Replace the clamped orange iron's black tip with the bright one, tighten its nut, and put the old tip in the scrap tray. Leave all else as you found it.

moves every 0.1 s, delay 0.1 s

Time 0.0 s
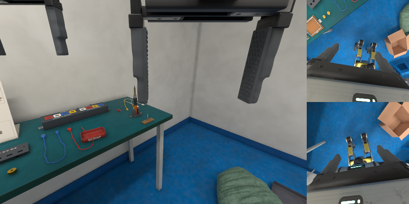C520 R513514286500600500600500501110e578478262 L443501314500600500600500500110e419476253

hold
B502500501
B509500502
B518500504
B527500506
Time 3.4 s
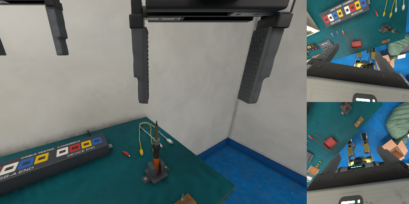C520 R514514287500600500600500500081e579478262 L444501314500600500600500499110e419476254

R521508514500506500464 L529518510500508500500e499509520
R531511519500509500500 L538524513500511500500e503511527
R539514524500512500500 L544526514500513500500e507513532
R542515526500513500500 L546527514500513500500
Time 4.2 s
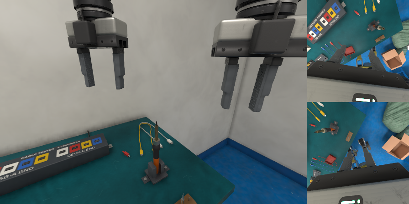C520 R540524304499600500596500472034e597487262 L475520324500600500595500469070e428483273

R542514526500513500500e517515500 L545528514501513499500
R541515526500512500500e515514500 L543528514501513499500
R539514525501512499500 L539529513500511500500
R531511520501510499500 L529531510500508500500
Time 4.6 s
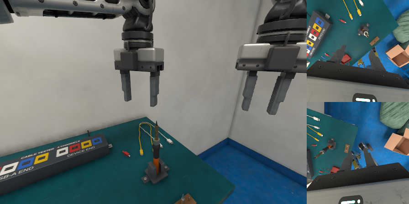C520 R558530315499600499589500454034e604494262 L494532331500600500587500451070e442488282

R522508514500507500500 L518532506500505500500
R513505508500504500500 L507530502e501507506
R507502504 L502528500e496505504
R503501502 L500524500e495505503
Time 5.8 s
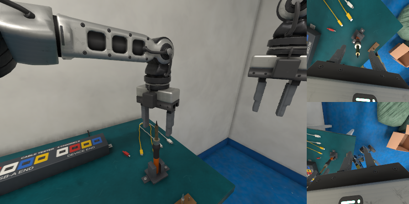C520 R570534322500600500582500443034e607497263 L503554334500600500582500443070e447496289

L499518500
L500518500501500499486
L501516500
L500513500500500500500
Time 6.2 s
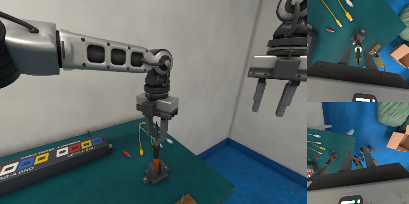C520 R569534322500600500582500443034e607498263 L503562333501600501582500443036e444500292

L499507500
hold
hold
L500500500500500500464
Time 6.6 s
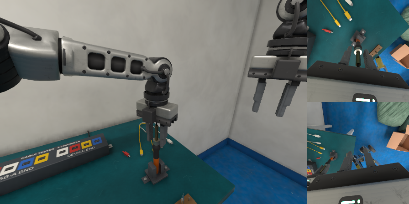C520 R570534322500600500582500443034e607498263 L503565333500600500582500443036e444501292

hold
hold
hold
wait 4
L500500500500496500500
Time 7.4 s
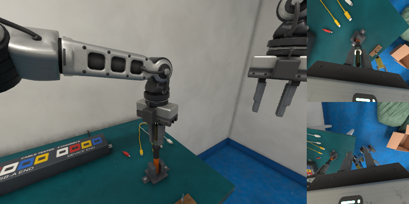C520 R570534322500600500582500443034e607498263 L503565333500600500582500443019e444501292

L500500501500478500500
L500500501500458500500e507491494
L500500501500448500500
L500500501500446500500
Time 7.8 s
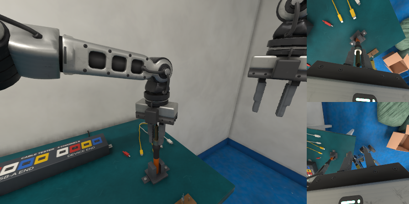C520 R570534322500600500582500443034e607498263 L503565333500600500596500471019e445499291

L500500501500447500500e510489491
L499500501500447500500e508492493
L499500501501447501500e504496496
L499500501500447501500e501499499
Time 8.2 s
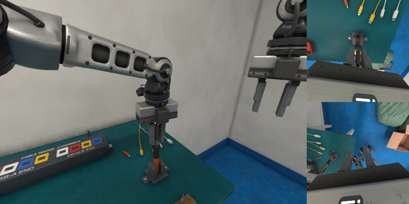C520 R570534322500600500582500443034e607497263 L503564333500600500583500556019e449495288

L499500501500447500500e501499499
L499500501500447500500e501500499
L499500500500447501500e499501501
L499500500500447501500e500500501
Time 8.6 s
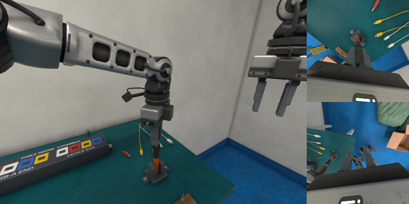C520 R570534322500600500582500443034e607497263 L503564333500600500528500596019e449494288

L499500500500447500500e500500500
L499500500500447501500e500501500
L499500500500447501500
L499500500500447500500e501499499
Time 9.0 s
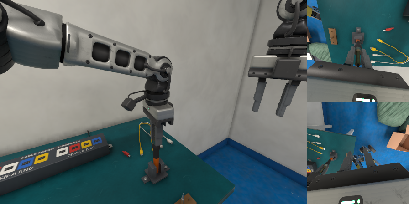C520 R570534322500600500582500443034e607497263 L503564333500600500452500588019e449495288

L499500500500447500500e498502502
L499500500500447500500e500500501
L500500500500447501500e500500500
L500500500500447501500
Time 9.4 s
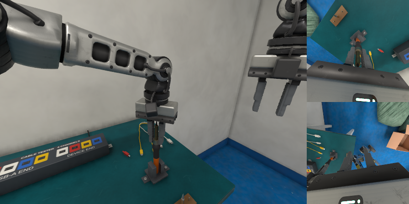C520 R569534322500600500582500443034e607497263 L503564333500600500404501528019e449494288

L500500500500447500500e500499499
L500500500500447500500e497502502
L500500500500447500500e499501501
L500500500500447500500e500499499
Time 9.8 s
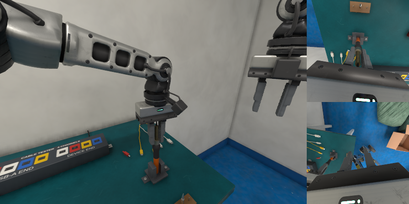C520 R570534322500600500582500443034e607497263 L503564333500600500413500451019e449495288

L500500500500447500500e500500500
L500500500500447500500
L500500500500447500500
L500500500500451500500
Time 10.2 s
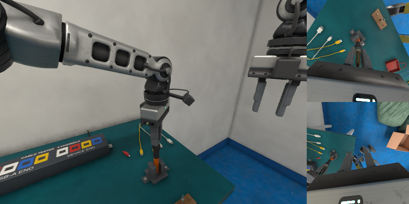C520 R570534322500600500582500443034e607497263 L503564333500600500482500402019e451493286

L500500500500469500500
hold
L500500500500498500500
hold
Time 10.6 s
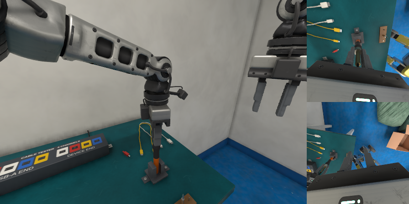C520 R570534322500600500582500443034e607497263 L503564333500600500520500402019e452492285

hold
L500500500500524500510
L500500500500547500500
L500500500500555500500
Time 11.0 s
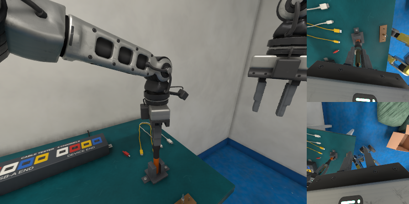C520 R569534322500600500582500443034e607497263 L503564333500600500507500400019e451492286

L500500500500555500500
L500500500500556500500
L500500500500556500500
L500500500500556500500
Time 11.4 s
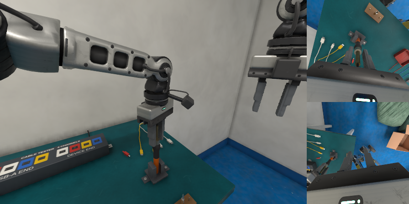C520 R570534322500600500582500443034e607497263 L503564333500600500424500435029e446498291

L500500500500556500500
L500500500500556500500
L500500500500556500500
L500500500500556500500
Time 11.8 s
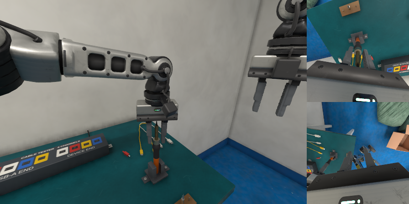C520 R570534322500600500582500443034e607497263 L503564333500600500400500502029e443502293

L500500500500556500500e497508504
L500500500500556500500
L500500500500556500500
L500501500500556500500
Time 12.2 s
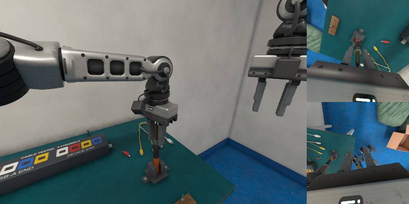C520 R570534322500600500582500443034e607497263 L503564333500600500435500576029e442506296

L500500500500556500500
L500500500500556500500e498507503
L500500500500556500500
L500500500500556500500
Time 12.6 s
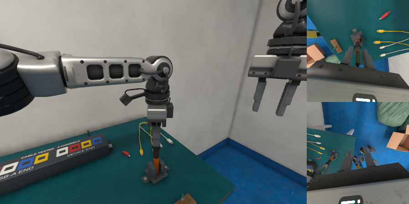C520 R570534322500600500582500443034e607497263 L503564334500600500522500598029e440511298

L500500500500556500500
L500500500500557500500
L500500500500556500500
L500501500500556500500e499505502
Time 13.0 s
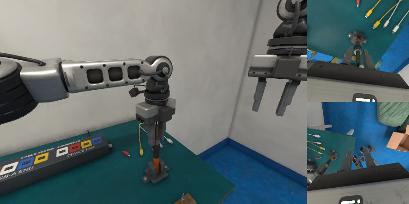C520 R570534322500600500582500443034e607497263 L503564333500600500587500548029e439516300

L500500500500556500500
L500500499500556500500
L500500500500549500470
L500500500500510500500
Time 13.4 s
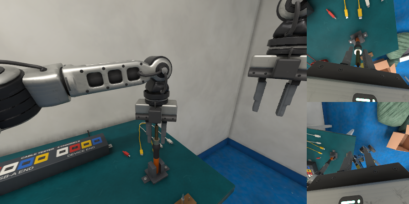C520 R569534322500600500582500443034e607497263 L503564333501600500595499469029e439518300

L500500500500468501500
L500500500500448501500e502491497
L500500500500444500500
L499500500500443500500
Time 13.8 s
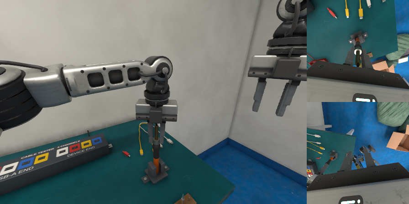C520 R570534322500600500582500443034e607497263 L503564333500600500600500502021e439517300

L499500500500443500500
L499500500500444500500
L499500500500444500500e502490496
L499500500500444500500
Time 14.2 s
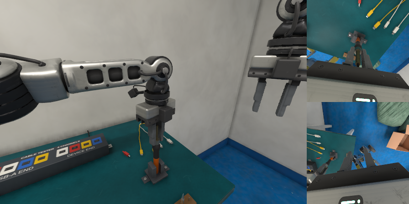C520 R569534322500600500582500443034e607497263 L503564333500600500565500576021e439514299

L499500500500444501500
L499500500500444501500
L499500500500444500500
L499500500500444500500e503488495
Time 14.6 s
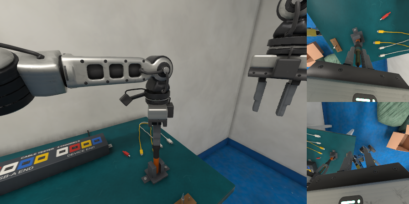C520 R569534322500600500582500443034e607497263 L503564333500600500478500598021e441509297

L499500500500443501500
L499500499500443501500
L499500499500444500500
L499500499500444500500
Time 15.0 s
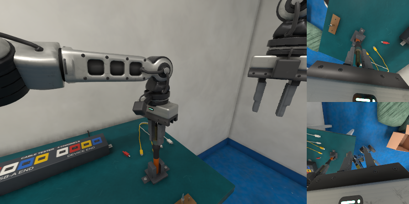C520 R569534322500600500582500443034e607497263 L503564333500600500418500557021e442506295

L499500499499444500500e506488493
L499500499499444500500
L500500499500444501500
L500500499500444501500
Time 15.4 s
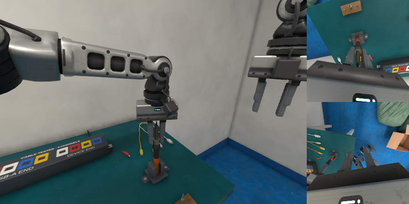C520 R570534322500600500582500443034e607497263 L503564333501600500405501468021e444500292

L500500499500444500500
L500500499500444500500
L500500500499444500500e511488490
L500500500499444500500
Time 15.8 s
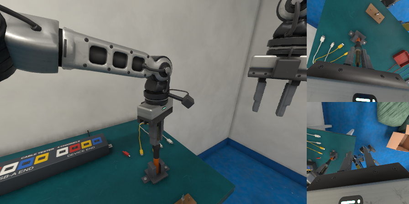C520 R570534322500600500582500443034e607497263 L503564333500600500451500413021e447496289

L500500500500448500500
L500500500500467500500
L500500500500488500500
hold
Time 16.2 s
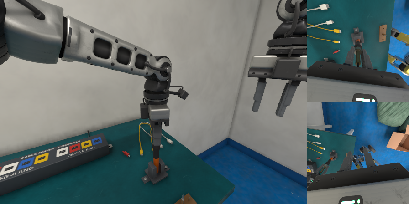C520 R569534322500600500582500443034e607497263 L503564333501600500518500402021e451492286

hold
L500500500500523500510
L500500500500546500509
L500500500500556500500
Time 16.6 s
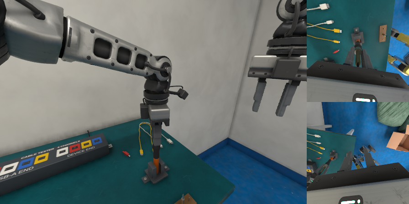C520 R569534322500600500582500443034e607497263 L503564333501600500507500400025e450493286

L500500500500556500500
L500500500500556500500
L500500500500556500500
L500500500500556500500
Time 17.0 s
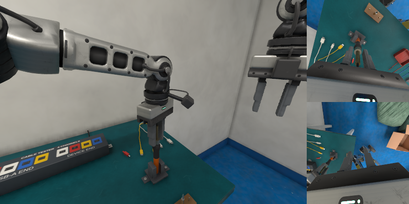C520 R570534322500600500582500443034e607497263 L503564333500600499431500428030e446498291

L500500500500556500500e494508505
L500500500500556500500
L500500500500556500500
L500500500500556500500
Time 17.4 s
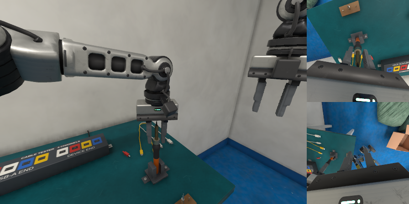C520 R569534322500600500582500443034e607498263 L503564333500600499400500503030e443502294

L500500500500556500500
L500501500500556500500
L500500500500556500500
L500500500500556500500e497507503
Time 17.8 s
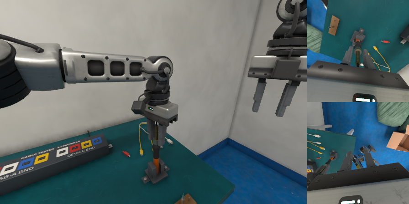C520 R570534322500600500582500443034e607498263 L503564333499600500435500576030e441507296

L500500500500556500500
L500500500500556500500
L500500500499556500500
L500500500499556500500
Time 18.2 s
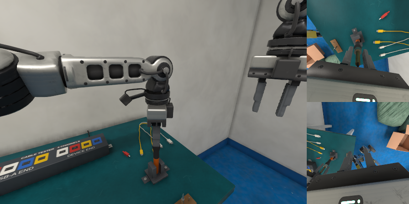C520 R570534322500600500582500443034e607498263 L503564333500600501512500599030e440511298

L500500500500556500500
L500500500500556500500e499506502
L500501500500556500500
L500500500500556500500
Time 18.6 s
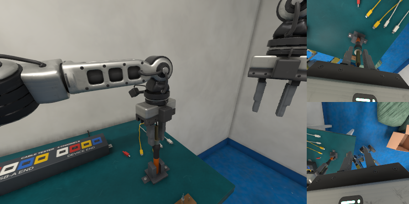C520 R570534322500600500582500443034e607497263 L503564333500600500582500558030e440515299

L500500500500556500500
L500500500500556500500
L500500500500549500470e500503501
L500500500500510500500
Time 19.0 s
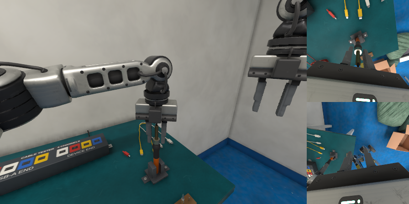C520 R570534322500600500582500443034e607497263 L503564333500600500598500478030e439518300

L500500500500468500500
L500500500500448500500
L500500500500444500500
L499500500500443500500
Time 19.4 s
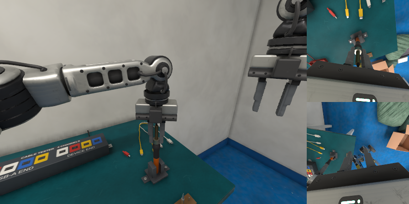C520 R570534322500600500582500443034e607497263 L503564333500600500600500502019e439517300

L499500500500444500500e502490497
L499500500500444500500
L499500500500444500500
L499500500500444500500
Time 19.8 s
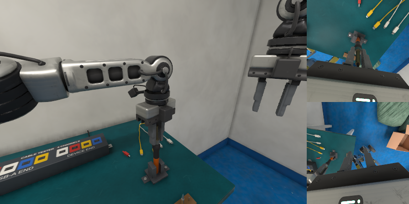C520 R569534322500600500582500443034e607497263 L503564333500600500566500576019e439513299

L499500500500444500500
L499500500500443500500e503488495
L499500500500443500500
L499500500500444501500
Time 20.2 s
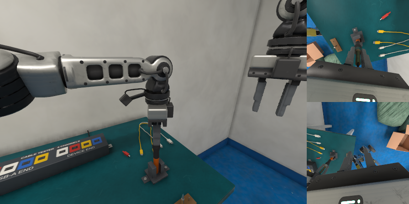C520 R569534322500600500582500443034e607497263 L503564333500600500488500599019e440510297

L499500500500444501500
L499500499500444500500
L499500499500444500500
L499500499500444500500e505488494
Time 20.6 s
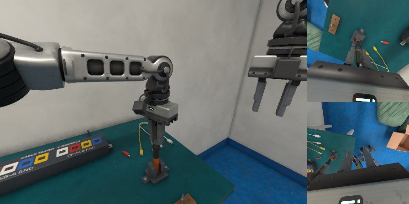C520 R569534322500600500582500443034e607497263 L503564333500600500418500558019e442506295

L499500499499444500500
L499500499499444500500
L500500499500444500500
L500500499500444501500
